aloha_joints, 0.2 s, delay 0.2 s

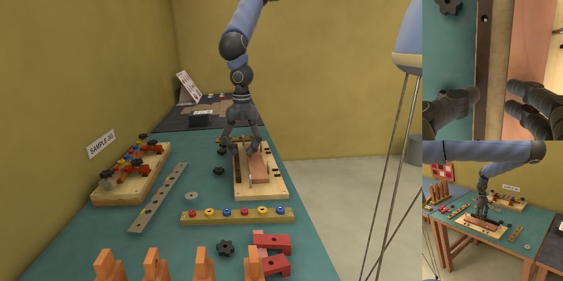R joints 90 41 -122 120 -60 -19 -23, 584 -209 75, 5 1 -100, -99 -13 -5, 33, tips 0 -28 177, 15 27 178, -15 27 178. Torso joints 875. Camera 511 586 426, 21 -91 -36, -98 -19 -9
[1.567, 0.722, -2.136, 2.101, -1.049, -0.328, -0.404, 0.21, 0.000, -0.028, 0.177, 0.015, 0.027, 0.178, -0.015, 0.027, 0.178, 0.875]

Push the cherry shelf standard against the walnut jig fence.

[1.526, 0.795, -2.195, 2.315, -0.982, -0.718, -0.345, 0.22, 0.000, -0.029, 0.177, 0.015, 0.027, 0.178, -0.015, 0.027, 0.178, 0.875]
